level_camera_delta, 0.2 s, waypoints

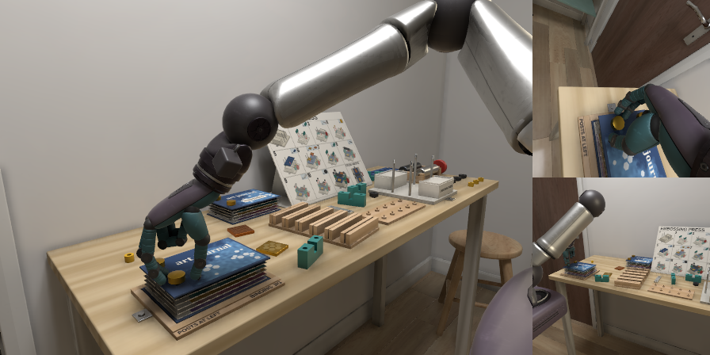R -132 230 448, 1 100 0, -100 1 -5, 32, tips 15 23 125, 24 70 126, 6 70 125, -10 40 66, -22 39 59. Base. Camera 298, -1 21 98, 100 3 0

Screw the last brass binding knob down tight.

R499499502500448501501t500500500i500499500m500500500r500500500l500500500 B500500500
